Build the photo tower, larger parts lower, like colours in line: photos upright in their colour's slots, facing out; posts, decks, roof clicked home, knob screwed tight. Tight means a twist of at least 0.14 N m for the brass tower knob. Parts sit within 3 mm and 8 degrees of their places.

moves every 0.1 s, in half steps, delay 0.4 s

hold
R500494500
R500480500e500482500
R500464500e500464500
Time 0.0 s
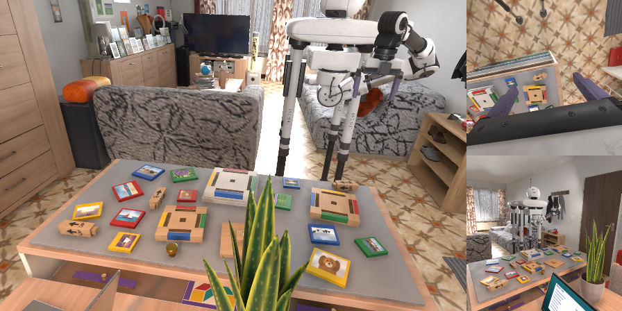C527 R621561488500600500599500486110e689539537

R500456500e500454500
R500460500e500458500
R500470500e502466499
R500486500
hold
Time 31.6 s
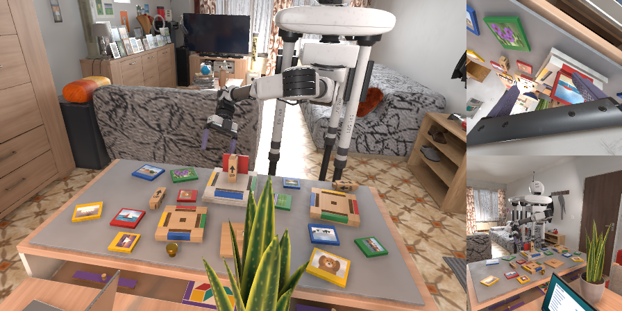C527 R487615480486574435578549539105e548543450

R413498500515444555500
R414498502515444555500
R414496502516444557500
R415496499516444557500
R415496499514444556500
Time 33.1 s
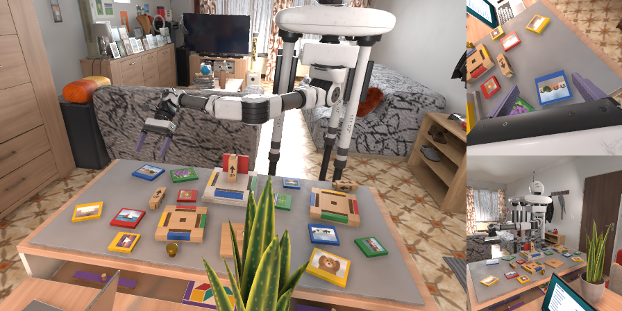C527 R425617480471572437411504545105e520569470

hold
hold
R499514503
R497528504502500499500
R497540504
R499542503
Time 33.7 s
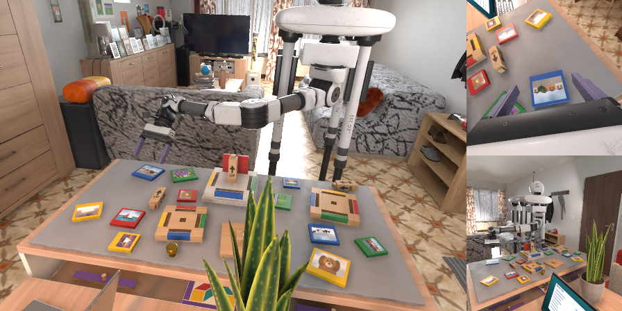C527 R424623480471572437409499541105e519573471

R501540502
R500532500
R500522500
R500514500500500500460
R500506500500500500460
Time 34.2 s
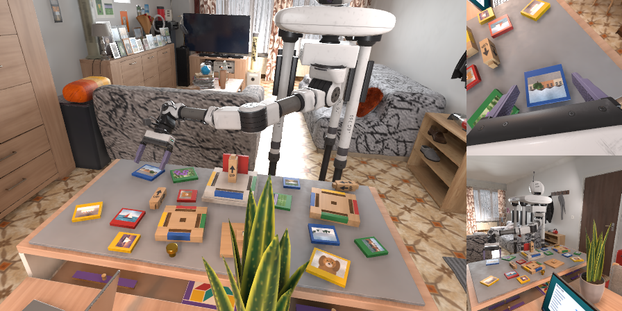C527 R424631481471572437409499541105e519577473

R500502500500500500460
hold
hold
R500500500500500500460
R500496500500500500490
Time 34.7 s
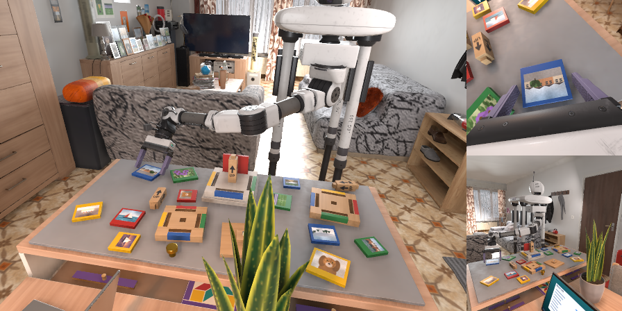C527 R424635481471572437409499541105e519580473

R500480500500500500490
R505458497502500499490
R529442486508498489500
R556438473518494478500
R581442456530490465500
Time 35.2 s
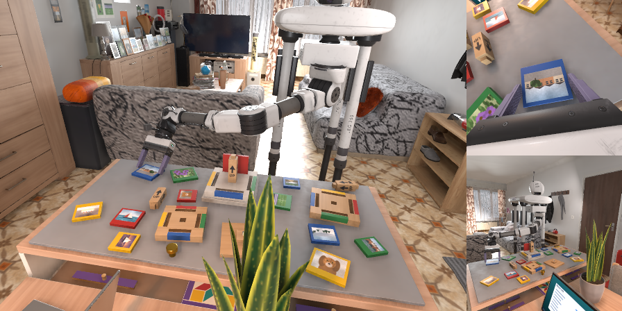C527 R424635481471572437409499541090e519580473

R598452446539486457500e544464450
R607462437545480456500
R610466433547476459500e554418451
R612472432550474465500e565402451
R612466432552470475500e572412452
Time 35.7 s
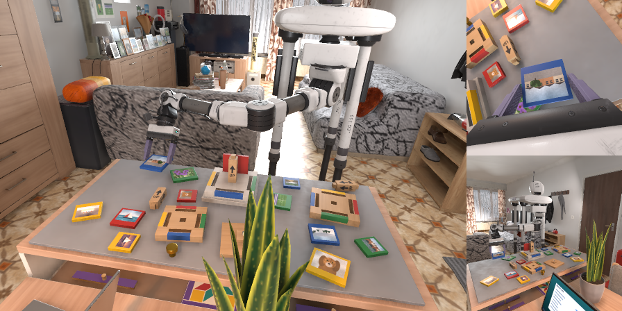C527 R437620474488585448408510538090e524573466

R610472438557470484500e587456446
R608476439560472491500e598478446
R607480441564474498500e607504446
R605480447564476504500e609526449
R605484456567482510500e608536456
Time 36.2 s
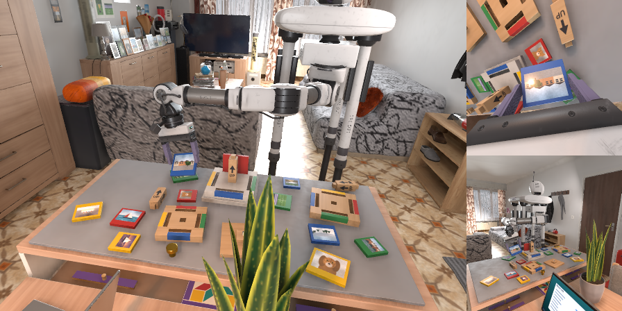C527 R465612457522597490406524525090e539555452

R600492463568486511500e601540469
R575512475560492513500e568552480
R548530488547496510500
R522536496527498505500
R506532499
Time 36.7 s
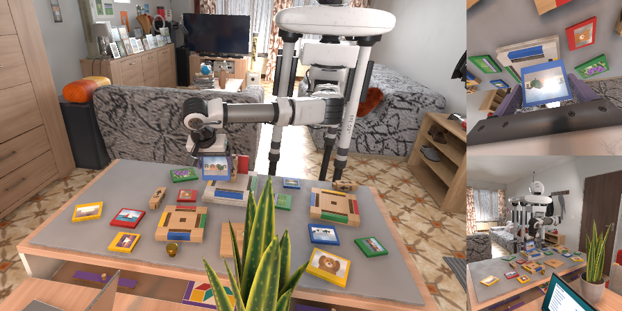C527 R492607443517586548402510517090e567557439

R501518502
hold
hold
R499500498
hold
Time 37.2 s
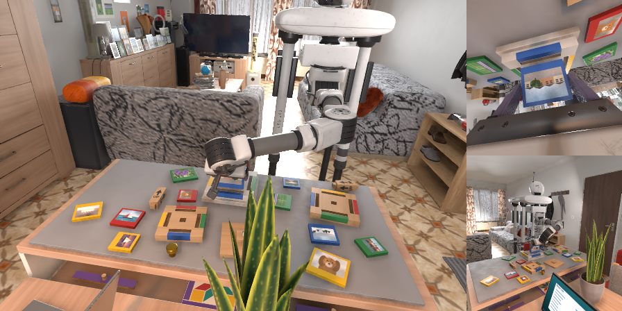C527 R501614441510569571401500515090e577568436

hold
R500502500500502500500
R499504498
R499508498
R500510500
R500512500
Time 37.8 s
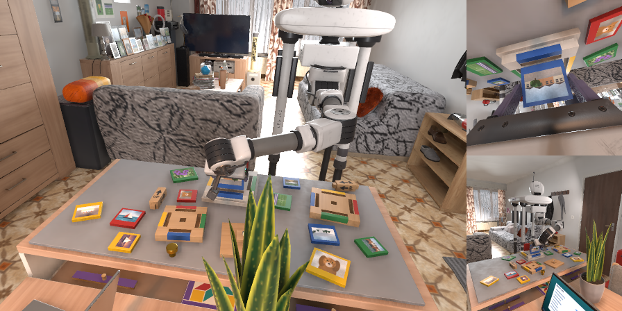C527 R501614441511570571401500515090e577569436

R500512500
R500514500
R500514500
R500512500
R500510500
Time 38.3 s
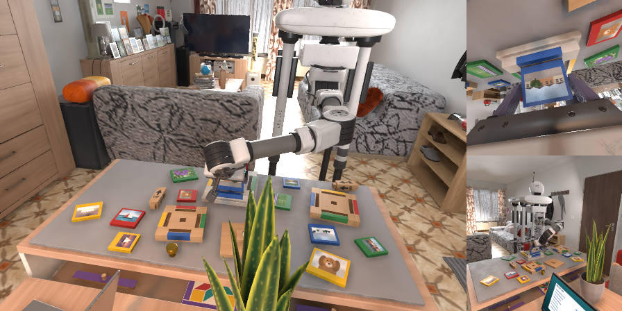C527 R500616440511570571401500516090e576570436

hold
hold
R500502500500500500512
hold
hold
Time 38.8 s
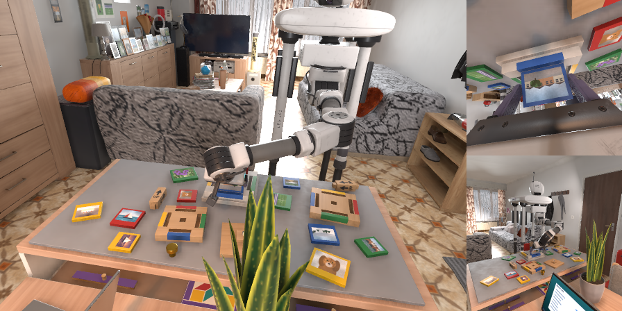C527 R500619440511570571401500516090e576571436

hold
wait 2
R499496498
R497488486
R494476474497500499500
R481466476486500494500
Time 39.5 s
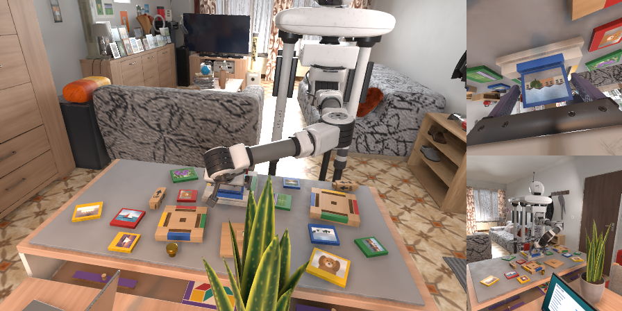C527 R500620440511570571401499516102e576571436

R469458486470500484503
R449460509453496476500
R433466532442494473500
R427476551436492473500
R426484558436492478500
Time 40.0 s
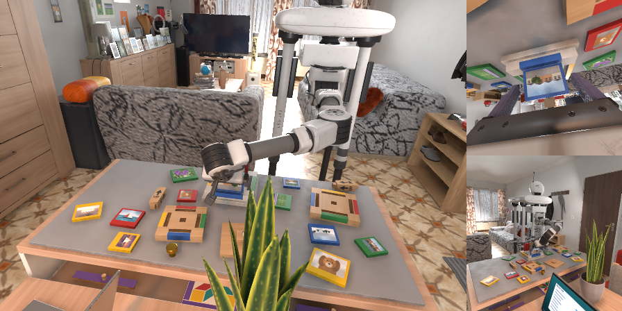C527 R499615436512572568401502516102e572568437

R428492562434492483500
R429498565434492488500
R433504568435492494500
R437510571435492498500
R442514573434490506500
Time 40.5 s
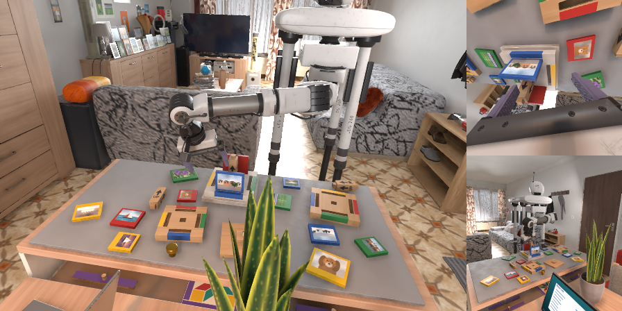C527 R483608446528592527404528502105e555549444

R445518574435492512500
R454524571436492515500
R463530567440494518500
R476540547453498514500
R486548527469500509500
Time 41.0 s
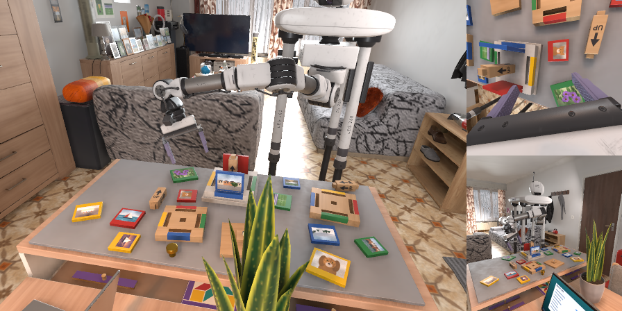C527 R466609464532591474406526476105e534538462

R495544509
R499532503496500502500
R502518499
hold
hold
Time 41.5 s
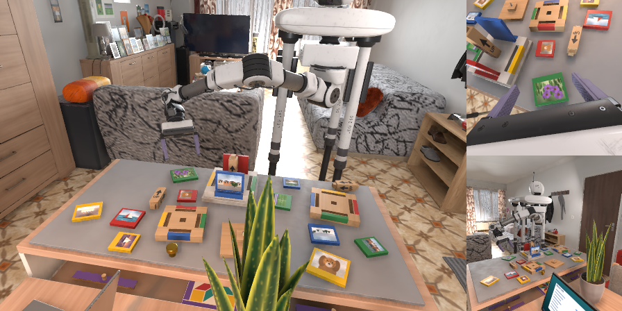C527 R458618478524573436406501466105e519541479

hold
R498512501
R498528501
R500540500
R500544500
R500538500
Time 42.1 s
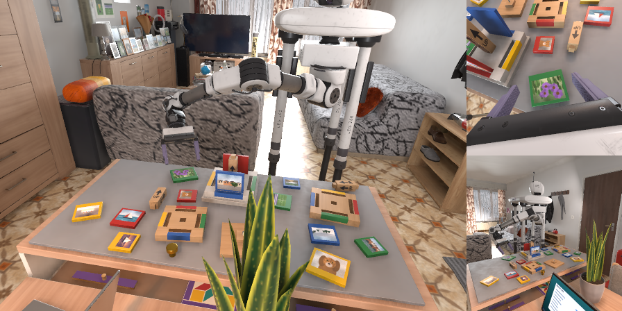C527 R458623478523572435406499466105e517543479

R501532502
R500522500
R500514500500500500460
R500506500500500500460
R500502500500500500460
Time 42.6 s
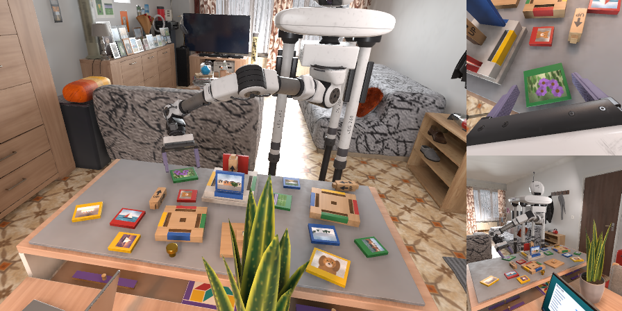C527 R457632478523572435406499466105e515549480

hold
hold
R500500500500500500460
R500496500500500500490
R500482500500500500490
